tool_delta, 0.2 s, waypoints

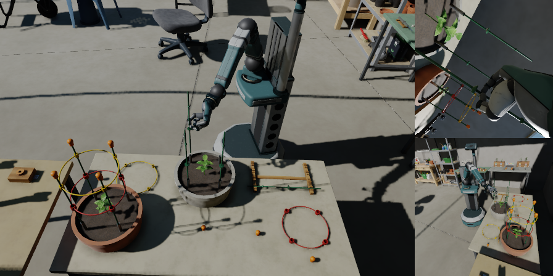R -72 917 978, -90 20 -38, 39 -1 -92, 0, tips 18 37 106, 19 52 108, 7 45 63. Base. Camera 1911, 1 71 70, 100 -2 0

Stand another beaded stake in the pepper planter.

R513500504500501500500t500505498i501495497m500500500 B500500500
